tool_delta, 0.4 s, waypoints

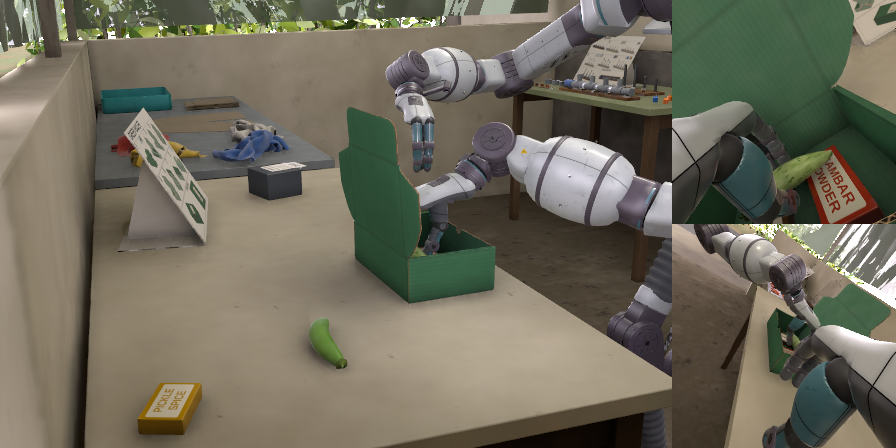R 191 356 1713, -1 98 -18, -1 -18 -98, 68, tips 22 13 153, 30 102 155, 6 102 155. L 135 456 1362, -22 97 -8, 92 24 32, 30, tips 21 -30 153, 29 -81 155, 5 -81 154. Base. Camera 1285, -1 28 96, 100 3 0

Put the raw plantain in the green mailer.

R500500500500500500501t500499500i500500500m500501499 L500500500500500500511t500504500i500492500m500493500 B500500500
